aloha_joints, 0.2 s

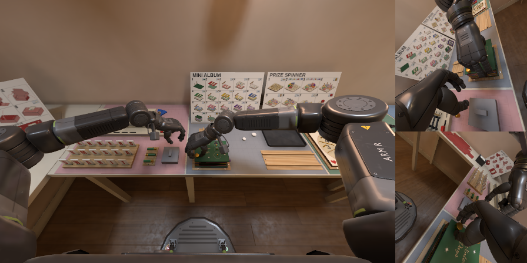R joints 91 28 -111 99 106 -36 -33, 403 4 78, 0 -1 -100, -4 100 -1, 24, tips 15 28 124, 24 66 126, 6 66 125, -10 40 66, -21 40 59. L joints 79 47 -89 105 81 -48 -2, 463 103 114, 0 0 -100, -50 87 0, 28, tips 15 -25 125, 24 -68 125, 6 -68 126, -10 -40 66, -21 -39 59. Torso joints 313. Base. Head 0 47. Camera 85 1 602, 66 0 -75, 0 -100 0
[1.381, 0.819, -1.553, 1.841, 1.409, -0.830, -0.028, 0.29, 0.015, -0.025, 0.125, 0.024, -0.068, 0.125, 0.006, -0.068, 0.126, -0.010, -0.040, 0.066, -0.021, -0.039, 0.059, 1.586, 0.492, -1.933, 1.736, 1.853, -0.631, -0.577, 0.24, 0.015, 0.028, 0.124, 0.024, 0.066, 0.126, 0.006, 0.066, 0.125, -0.010, 0.040, 0.066, -0.021, 0.040, 0.059, 0.313, 0.000, 0.000, 0.000, 0.002, 0.820]

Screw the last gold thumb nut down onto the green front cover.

[1.382, 0.820, -1.553, 1.841, 1.409, -0.830, -0.028, 0.29, 0.015, -0.025, 0.125, 0.024, -0.068, 0.125, 0.006, -0.068, 0.126, -0.010, -0.041, 0.066, -0.021, -0.039, 0.059, 1.486, 0.445, -1.784, 1.581, 2.029, -0.914, -1.049, 0.25, 0.015, 0.027, 0.124, 0.024, 0.066, 0.125, 0.007, 0.066, 0.125, -0.010, 0.040, 0.066, -0.021, 0.039, 0.060, 0.313, 0.000, 0.000, 0.000, 0.001, 0.819]
